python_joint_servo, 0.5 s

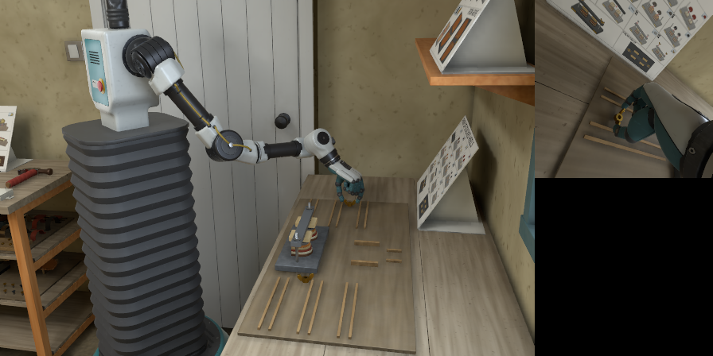R joints 24 18 61 -14 -63 57, 524 -475 841, 0 0 -100, 54 -84 0, 22, tips 15 21 124, 15 72 125, 7 44 64, -10 41 57, -22 41 52. Torso joints 440. Base. Camera -657 -1637 1486, 56 76 -32, 80 -60 -4
arm.servo_j([0.421, 0.318, 1.057, -0.243, -1.100, 0.997])
arm.gripper.move(0.022)
arm.move_thumb(0.015, 0.021, 0.124)
arm.move_index(0.015, 0.072, 0.125)
arm.move_middle(0.007, 0.044, 0.064)
arm.move_ring(-0.010, 0.041, 0.057)
arm.move_little(-0.022, 0.041, 0.052)
torso.move(0.440)
base.move(0.000, 0.000, 0.000)

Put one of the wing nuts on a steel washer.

arm.servo_j([0.417, 0.360, 1.269, -0.181, -1.301, 0.934])
arm.gripper.move(0.007)
arm.move_thumb(0.015, 0.030, 0.123)
arm.move_index(0.016, 0.063, 0.124)
arm.move_middle(0.007, 0.045, 0.063)
arm.move_ring(-0.011, 0.043, 0.056)
arm.move_little(-0.022, 0.042, 0.051)
